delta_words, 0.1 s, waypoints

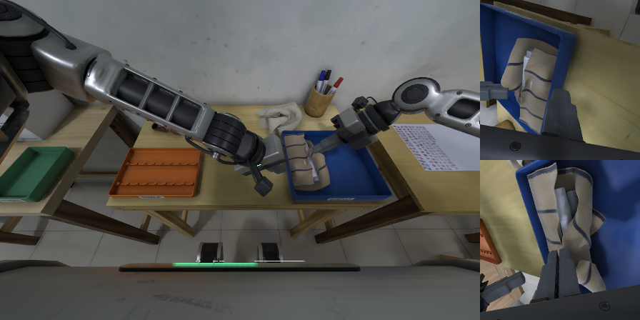R 225 364 281, -58 82 0, 82 58 0, 2. L 101 366 217, 61 78 14, -79 62 0, 0. Base. Head 0 56. Camera 444, 0 83 56, 100 0 0

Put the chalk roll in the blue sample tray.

R left 2 up 2 tipright 1 open 2 L away 1 tipaway 0 B500500500 E499499
